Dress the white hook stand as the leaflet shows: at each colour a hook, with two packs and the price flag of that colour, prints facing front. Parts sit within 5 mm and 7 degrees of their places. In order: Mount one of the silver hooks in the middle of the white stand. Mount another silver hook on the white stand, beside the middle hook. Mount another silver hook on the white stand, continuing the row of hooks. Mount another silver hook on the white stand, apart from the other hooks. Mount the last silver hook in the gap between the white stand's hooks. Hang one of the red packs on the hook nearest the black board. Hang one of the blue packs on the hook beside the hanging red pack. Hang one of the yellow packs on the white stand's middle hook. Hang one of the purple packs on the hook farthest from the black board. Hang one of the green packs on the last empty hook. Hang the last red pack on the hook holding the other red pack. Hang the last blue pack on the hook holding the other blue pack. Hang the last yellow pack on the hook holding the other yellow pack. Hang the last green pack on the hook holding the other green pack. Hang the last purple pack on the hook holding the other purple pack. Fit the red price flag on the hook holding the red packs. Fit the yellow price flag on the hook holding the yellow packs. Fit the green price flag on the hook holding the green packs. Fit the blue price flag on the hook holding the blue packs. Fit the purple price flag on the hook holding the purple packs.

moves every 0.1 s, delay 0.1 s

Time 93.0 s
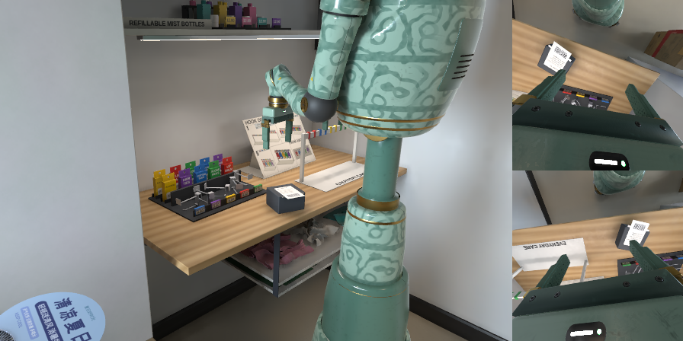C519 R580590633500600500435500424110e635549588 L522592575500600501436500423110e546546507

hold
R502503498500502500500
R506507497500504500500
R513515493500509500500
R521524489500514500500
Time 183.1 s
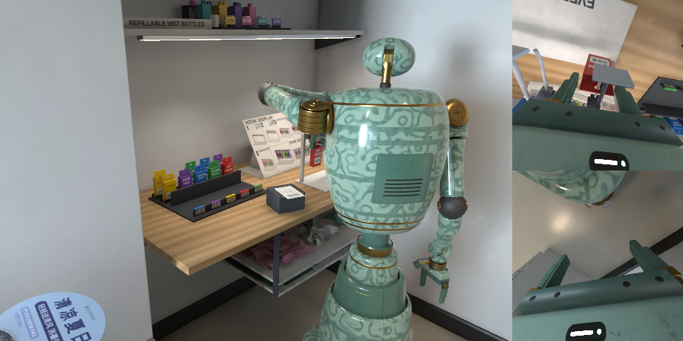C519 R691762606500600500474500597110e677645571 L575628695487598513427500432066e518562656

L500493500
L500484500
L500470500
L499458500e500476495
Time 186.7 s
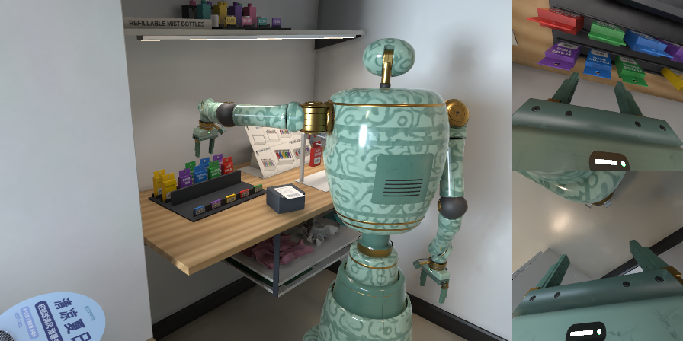C519 R691762606500600500474500597110e677645571 L446635687488599512431500428066e480574614

L501503500501500501500
L502508500
L501516500
L501521500501500500500
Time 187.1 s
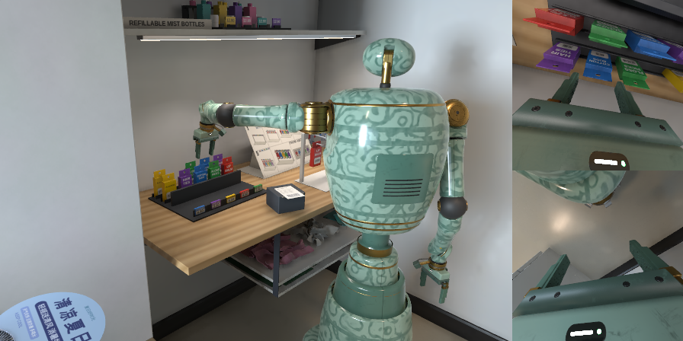C519 R691762606500600500474500597110e677645571 L446638687487598513431500428066e480575613

L501519500
L500513499e501501501
L500507499
L500503500
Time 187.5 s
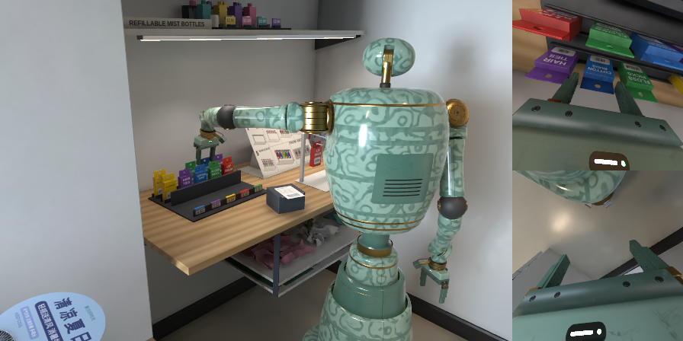C519 R691762606500600500474500597110e677645571 L447645687487598513431501428066e480577614

hold
hold
L501499499500500500481
hold
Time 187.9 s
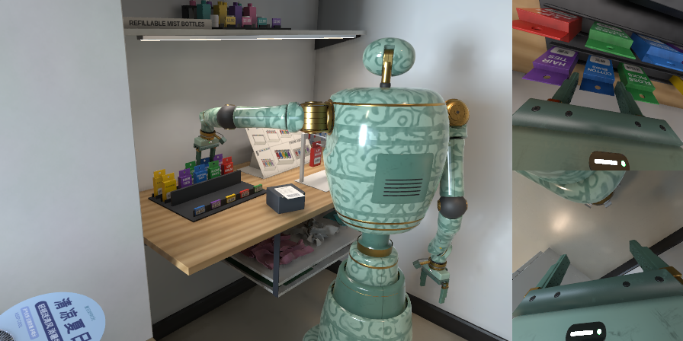C519 R691762606500600500474500597110e677645571 L447646687487598513431501428066e480577614

hold
hold
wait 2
L500493500500500500490
L500485500
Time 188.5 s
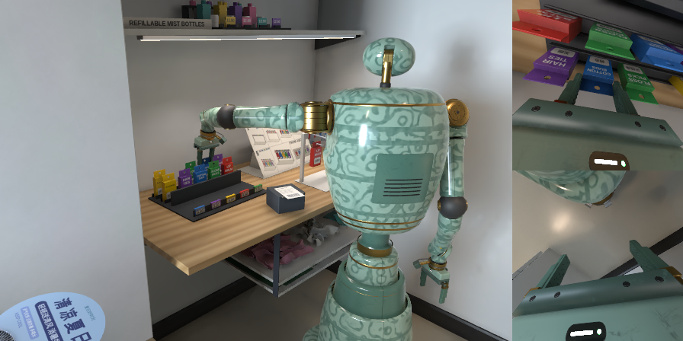C519 R691762606500600500474500597110e677645571 L447646687487598513431500428055e480577614

L500472500
L501459500
L502446500
L504440500
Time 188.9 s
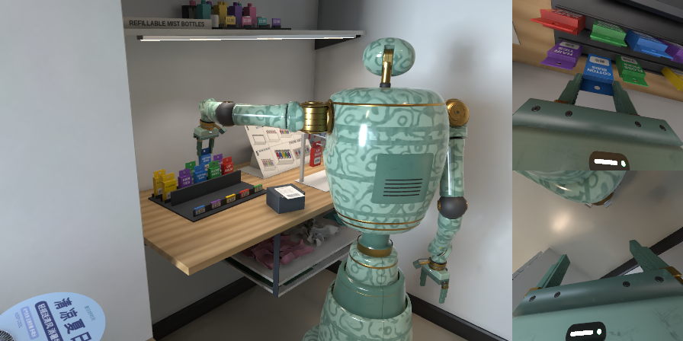C519 R691762606500600500474500597110e677645571 L447634687487598514431501428054e480574612

L513442498
L525450496
L540465494499501500500
L553480492
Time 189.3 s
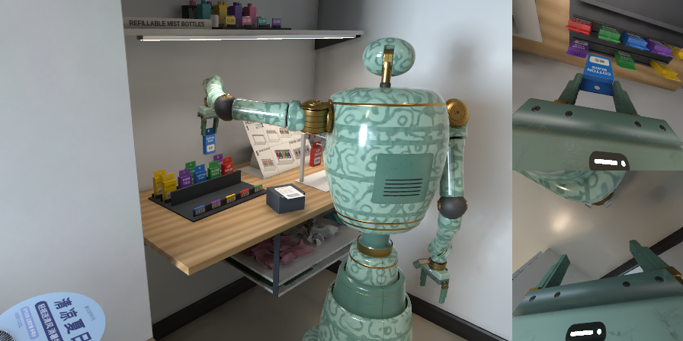C519 R691762606500600500474500597110e677645571 L454609686486598514431501428054e479567609

L561495491
L564504489e497498491
L565508489499501498500e498497495
L565509489
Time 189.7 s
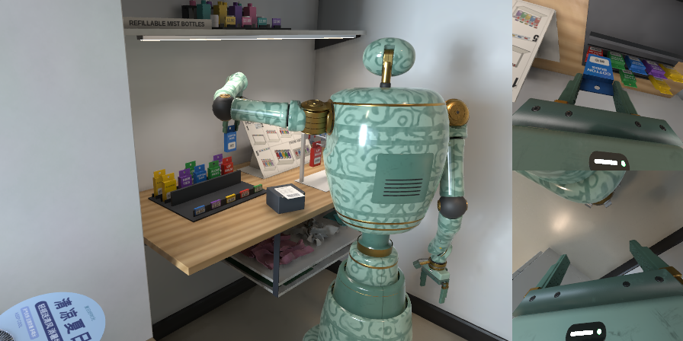C519 R691762606500600500474500597110e677645571 L476607682486598514430500428054e477566604

L566509489
L566509490
L566509490
L566509489499501499500
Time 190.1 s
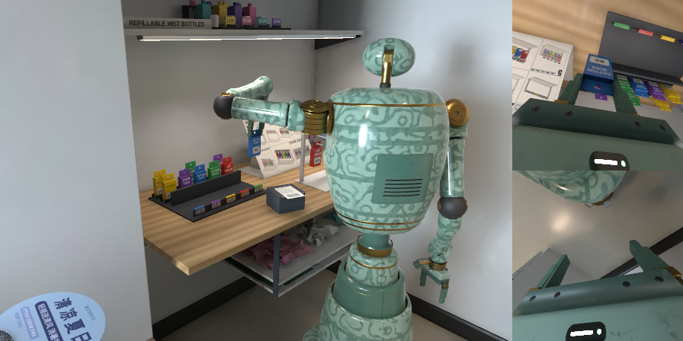C519 R691762606500600500474500597110e677645571 L507611677486598514430500429054e478565606

L566509489
L566509489
L566509489
L565509489499501499500
